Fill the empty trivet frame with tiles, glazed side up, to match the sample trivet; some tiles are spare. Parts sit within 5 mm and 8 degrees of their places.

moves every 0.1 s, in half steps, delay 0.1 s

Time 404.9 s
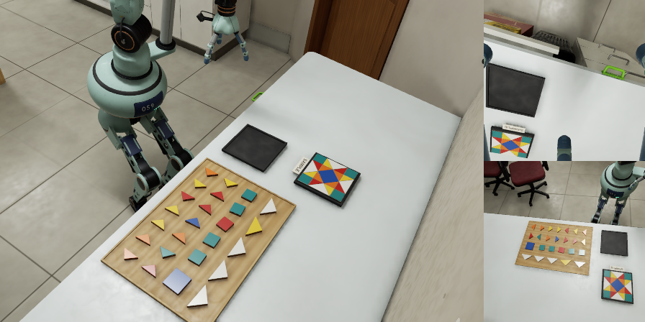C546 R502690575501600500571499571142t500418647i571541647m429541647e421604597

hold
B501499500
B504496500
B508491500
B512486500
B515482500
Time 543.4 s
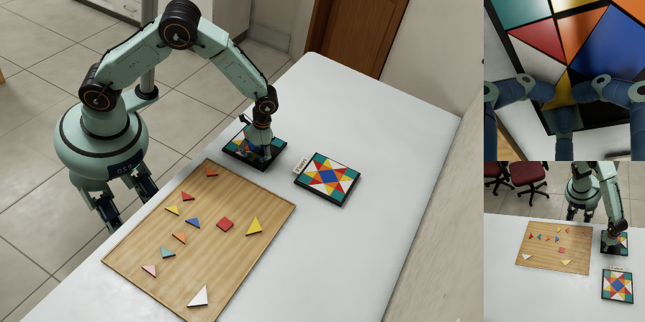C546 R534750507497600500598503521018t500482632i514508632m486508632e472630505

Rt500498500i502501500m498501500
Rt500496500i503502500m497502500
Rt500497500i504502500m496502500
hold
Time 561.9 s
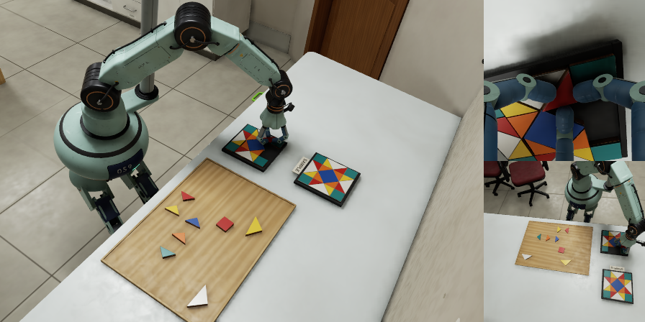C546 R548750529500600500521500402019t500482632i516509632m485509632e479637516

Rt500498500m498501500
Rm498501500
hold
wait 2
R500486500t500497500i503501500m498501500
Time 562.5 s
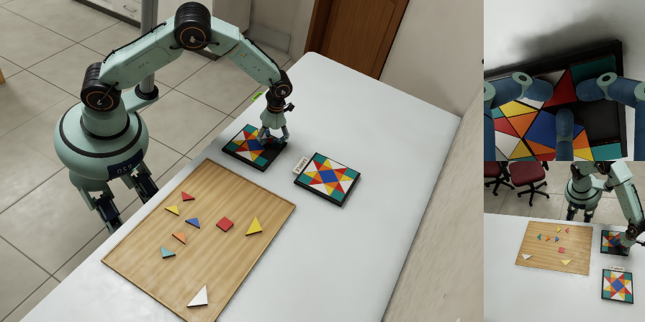C546 R548750529500600500521500402027t500479632i518511632m481511632e479637516

R499474497500498500500
R489470485500484500500
R479474466500466500500
R464484442500452500500
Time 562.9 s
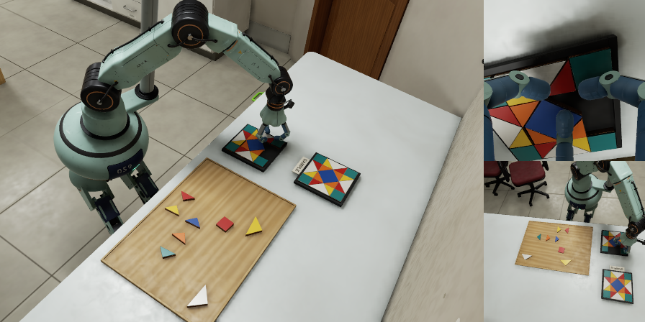C546 R547746527500600500525500403031t500476632i521512632m480512632e477634515

R451494421499444502500
R440498405499442502500
R433500395501442503500
R430500390502442501500
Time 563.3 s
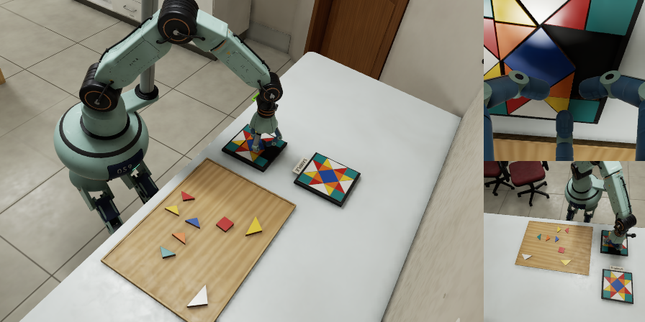C546 R537744511500600500561500421032t500476632i521512632m480512632e469628507

R432498393500442500500
R432498393499440502500
R432500393499440502500
R430500390499440502500
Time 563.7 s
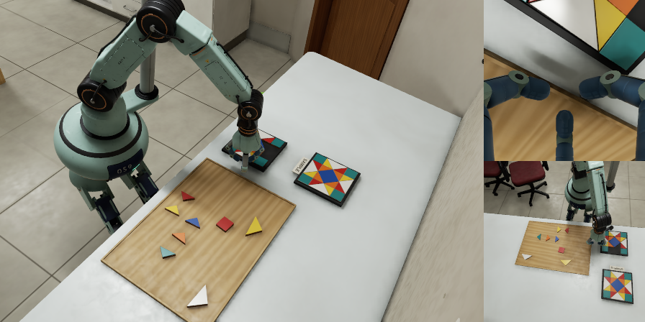C546 R524744491501600501586500450032t500476632i521512632m480512632e459622497

R430500390497442501500
R432500393497442501500
R432500393499440502500
R432500391499440502500
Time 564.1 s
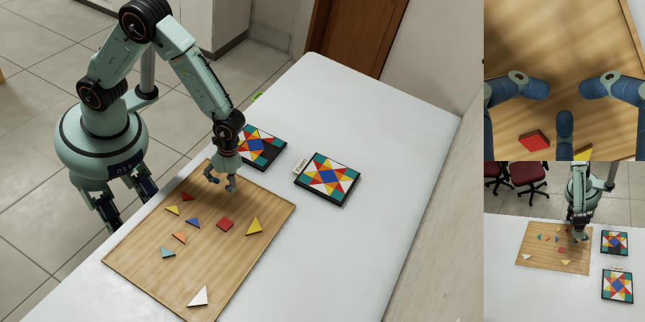C546 R507744464500600500600500497032t500476632i521512632m480512632e452620490

R432500391500442500500
R432506391500442500500
R432512391497440501500
R440516405497440501500
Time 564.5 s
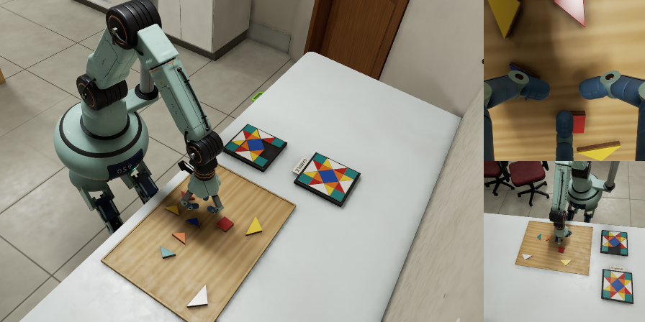C546 R491744440501600501591499541032t500476632i521512632m480512632e446620481

R449516419497442501500
R464516442499452502500
R476514461499462502500
R488510481498478499500
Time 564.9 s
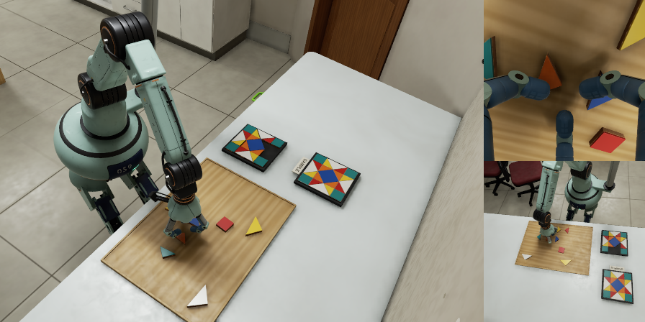C546 R480747423500600501567499574032t500476632i521512632m480512632e444624472

R496504494498492499500
hold
hold
R500510500t500501500
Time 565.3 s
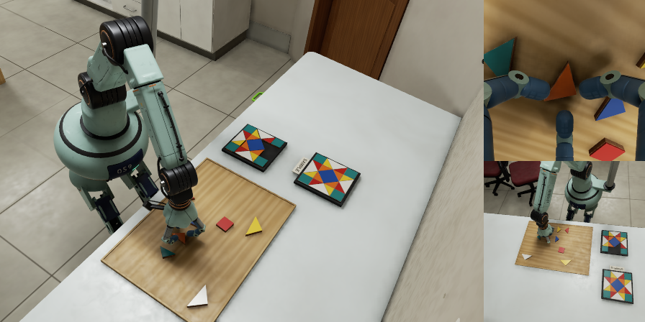C546 R479748420500600500559500580032t500476632i521512632m480512632e444625471

R499518502t500503500i497499499m503498499
R499520502t500502500i498499500m502499500
R500516500t500502500i497499499m503498499
R500508500t500499501i500500501m499500501
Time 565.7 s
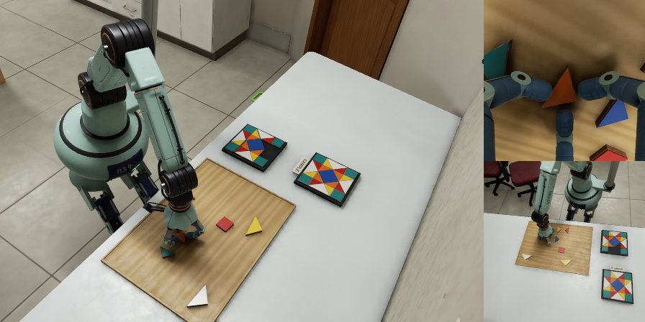C546 R479752421500600500559500580028t500478632i519511632m481511632e445627469

Rt500502500i497498499m503498499
Rt500500501i500500501m499500501
hold
Rt500504500i496498501m504498501
Rt500505500m504498500
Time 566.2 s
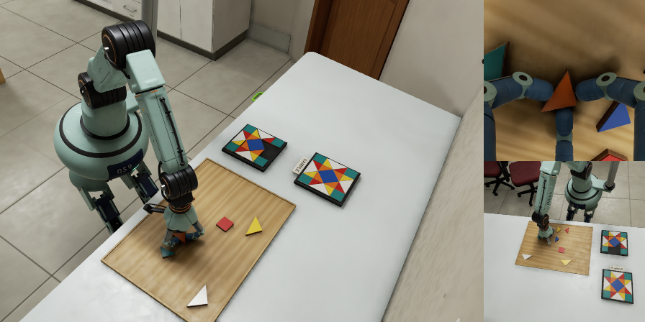C546 R479753421500600500560500580026t500479633i518510632m482510632e445627469

Rt500501499i499499499m501499499
Rt500502498i496498497m504498497
Rt500505497i493496495m507496495
Rt500506497i492495495m508495495
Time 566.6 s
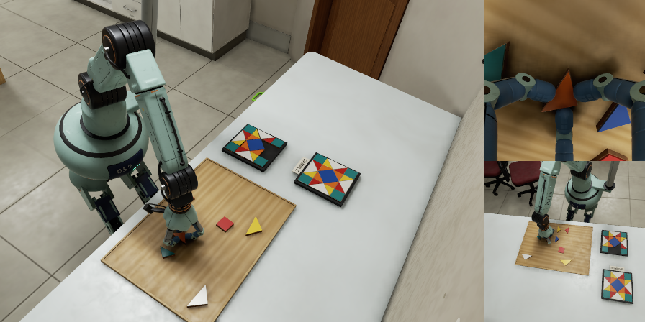C546 R479753421500600500560500580020t500482632i515509632m484509632e445627469

hold
hold
R500490500
R501478503
R508472512500504500500
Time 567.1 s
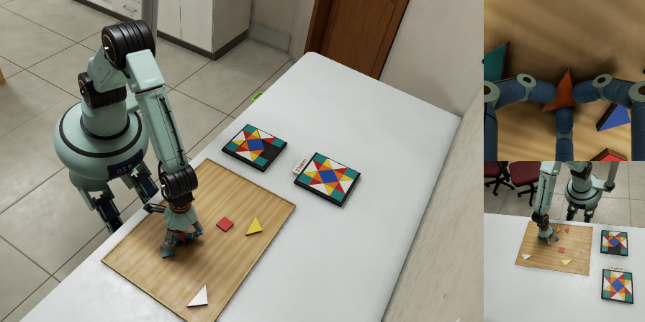C546 R479752421500600500560500580019t500483632i515509632m485509632e445627469

R518470526500508500500
R532474546500514500500
R543478568500516500500
R553488586502518501500
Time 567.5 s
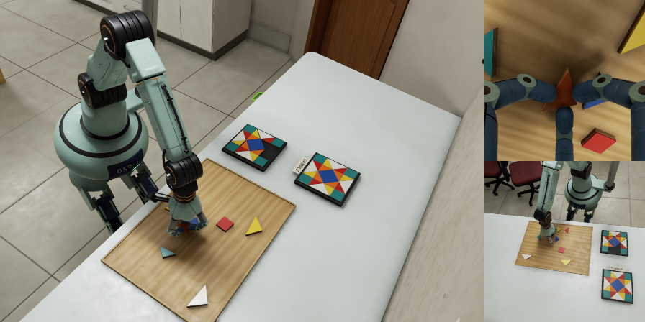C546 R483746426500600500564500577019t500483632i515509632m485509632e444623475

R562496596502518501500
R565500599500518500500
R566500602500518500500
R564500601501516498500
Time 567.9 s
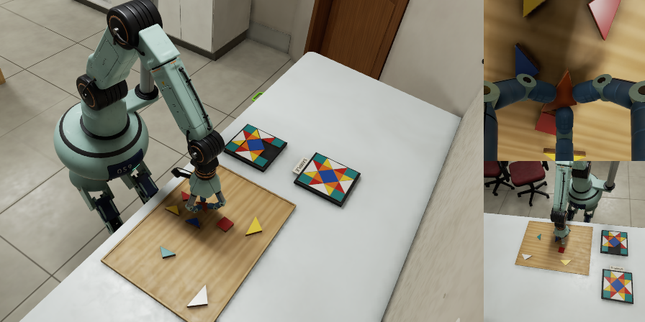C546 R495744446500600499574501567019t500483632i515509632m485509632e448620484

R565500604503516499500
R565500604503518499500
R565502604500518500500
R566502602500518500500
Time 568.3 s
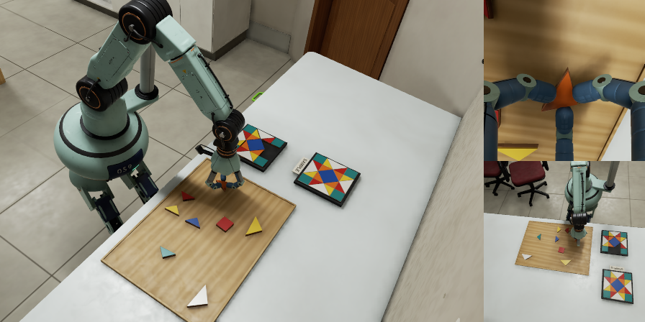C546 R509744469500600500582501557019t500483632i515509632m485509632e453620491

R567500600503518499500
R566500602503518499500
R564502601501518498500
R564502603501518498500
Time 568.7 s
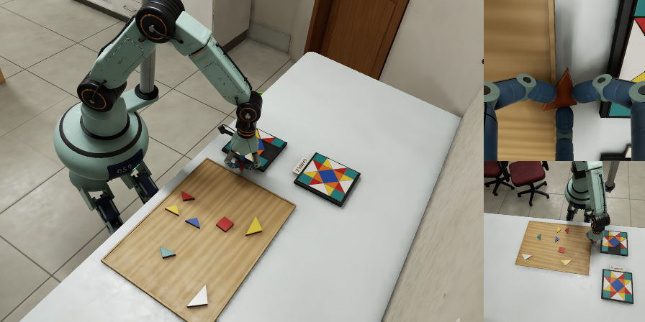C546 R524744491499600499589501545019t500483632i515509632m485509632e461623499

R564502601503518499500
R558502590503516499500
R551504579501516498500
R541508562501516498500
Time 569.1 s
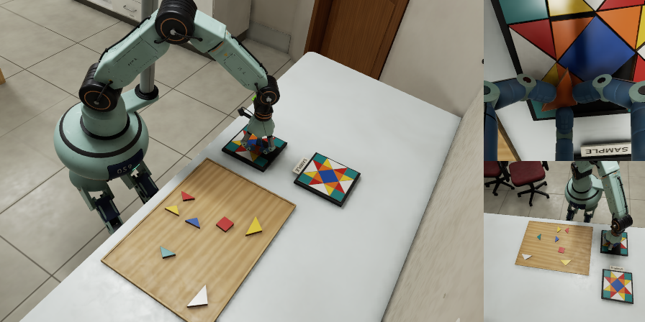C546 R537744513499600500594501533019t500483632i515509632m485509632e470628508

R528514545501514498500
R518514526501510498500
R510510514
R504506506502502501500
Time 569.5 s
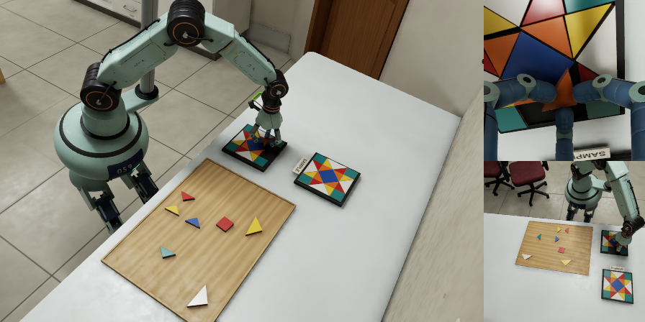C546 R544747523500600499597500523019t500483632i515509632m485509632e475633513

hold
hold
hold
R503502497
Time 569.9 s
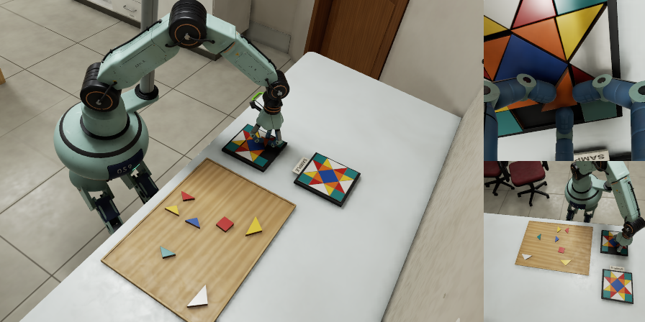C546 R545747524500600500598500522019t500483632i515509632m485509632e476634513

R507502494
R506502496
R503504499
R500508500
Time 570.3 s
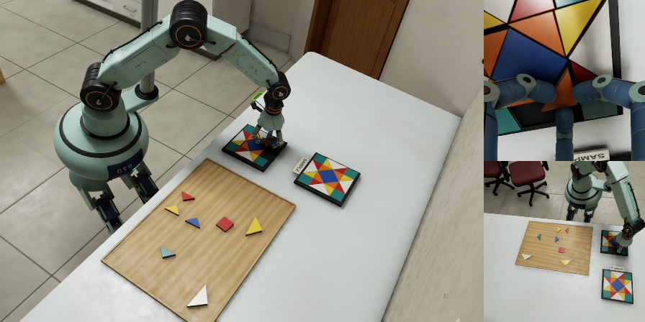C546 R546748523500600500598500522019t500483632i515509632m485509632e477634513

R498510499
R497510503
R496508505
R498504506
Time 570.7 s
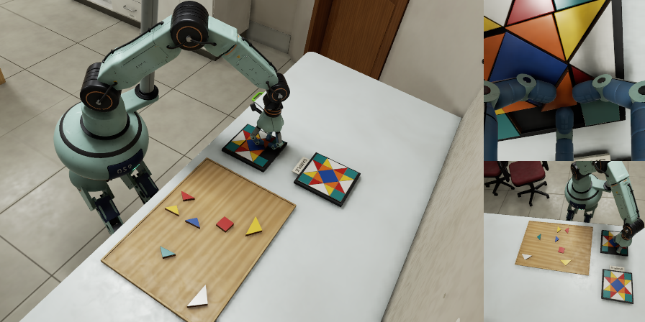C546 R545750524500600500598500522019t500483632i515509632m485509632e477635513

R499500502
hold
hold
Rt500503498i497497498m503497498
Rt500499500i499500500m501500500
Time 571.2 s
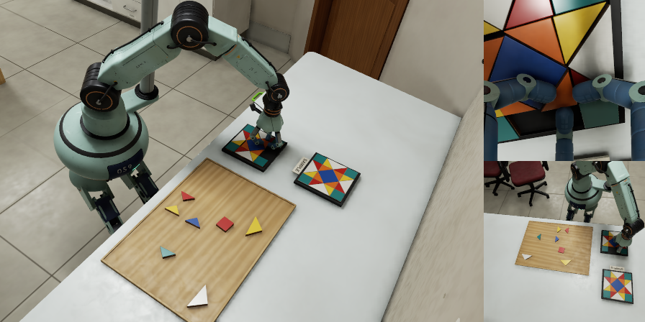C546 R545750524500600500598500522019t500483632i515509632m485509632e478635513

Rt500498500i502501500m498501500
Rt500497500i503502500m497502500
Rt500497500
Ri502501500
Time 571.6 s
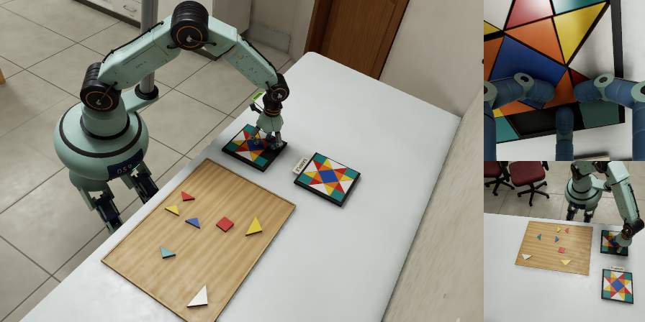C546 R545750524500600500598500522023t500480632i516510632m483510632e478635513

hold
Ri501500500m499500500
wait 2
R500486500t500497500i503502500m498501500
R498474499
R487470489500502500500m498501500
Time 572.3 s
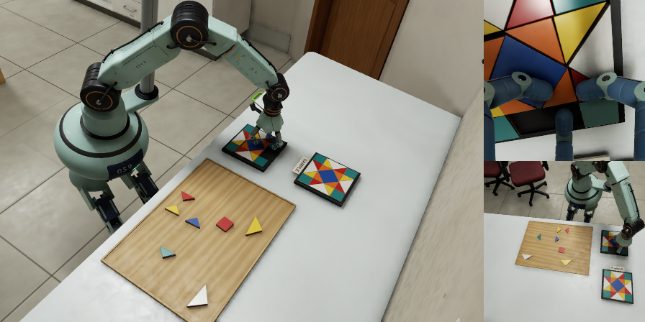C546 R545750524499600500598500522027t500479632i518511632m482510632e477635513

R474474473500504500500
R456484453500506500500
R439494436500506500500
R426498425500506500500
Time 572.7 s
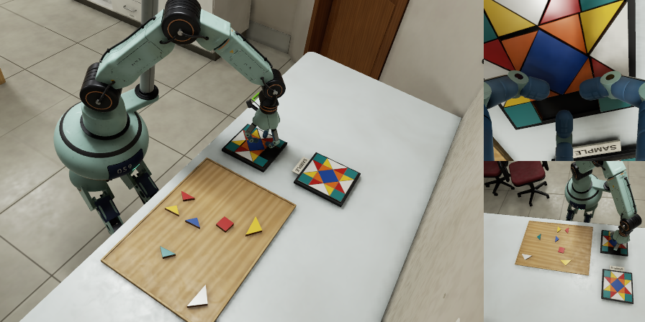C546 R539744518500600500598500520032t500476632i521512632m479512632e471629510

R417498419500508500500
R414498416499508502500
R415500414499506502500
R415500414499506502500
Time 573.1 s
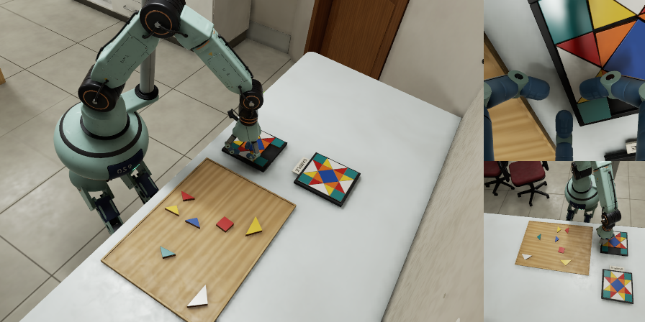C546 R522744501501600501599499514032t500476632i521512632m479512632e460621502

R415498414499508502500
R415498414497508501500
R415500414497506501500
R417506415499506502500
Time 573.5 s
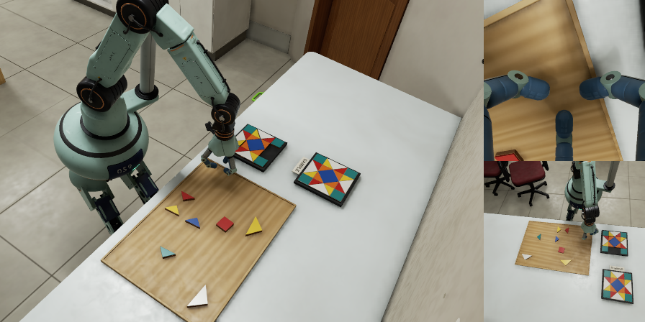C546 R503744482501600500600499509032t500476632i521512632m479512632e448616496

R417512415499508502500
R426514425499508502500
R438514438499508502500
R456514453497506501500
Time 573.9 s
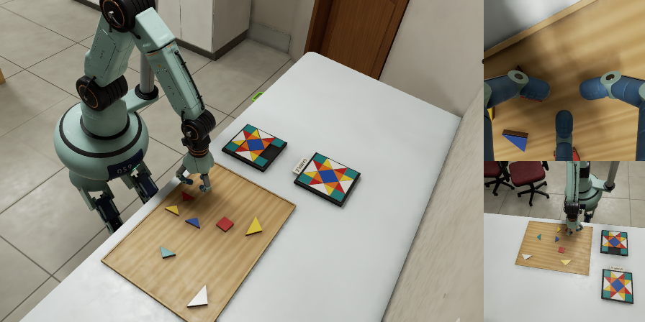C546 R486746465501600501600499504032t500476632i521512632m479512632e441614491

R469514469497504501500
R484510485
hold
R501500498
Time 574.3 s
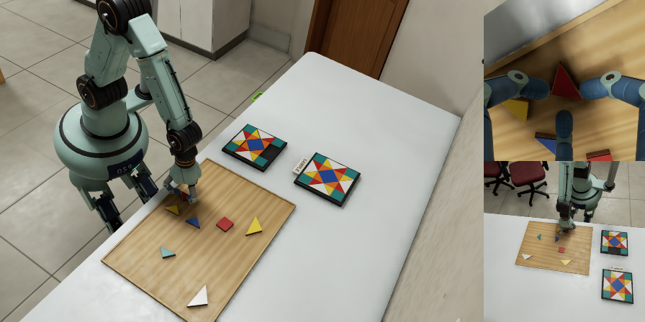C546 R478748458500600500600500500032t500476632i521512632m479512632e440615488

hold
R500502500t500501500
R500510500t500503500i497498499m503499499
R500520500i498498500m502499500
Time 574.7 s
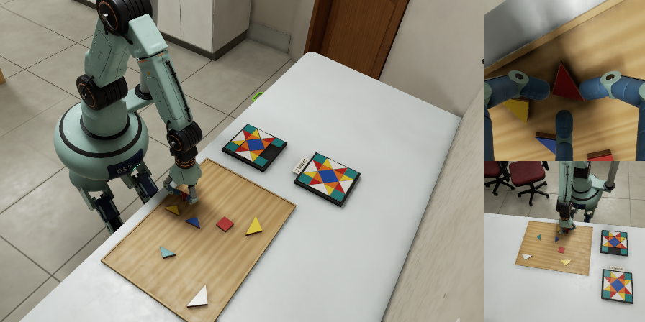C546 R478749457500600500600500500032t500476632i521512632m479512632e441615488

R500520500i497498499m503498499
R500516500t500499501i501500501m500500501
R500510500t500501500i497499499m503498499
Rt500500501i500500501m500500501
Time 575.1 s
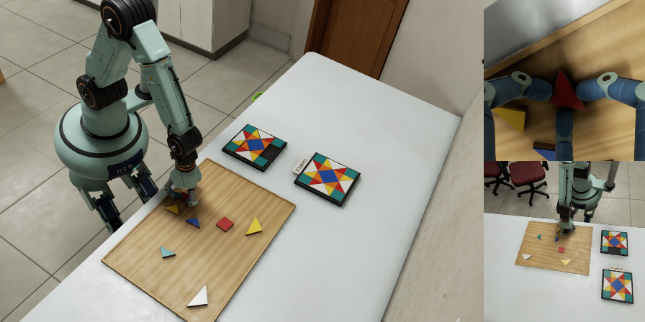C546 R478753457500600500600500500027t500478632i519511632m482510632e443617486

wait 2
Rt500505500i496498500m504498500
hold
Rt500501499i499500499m501499499
Rt500501498i497498498m503498498
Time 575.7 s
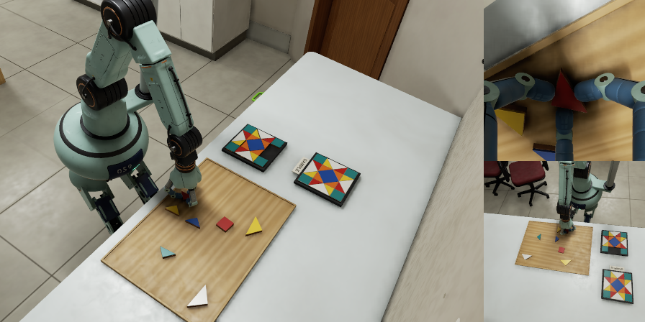C546 R478753457500600500600500500021t500482633i516509633m484509633e443617486

Rt500504496i494496495m507496495
Rt500506497i492495495m509495495
Rm508496495
hold
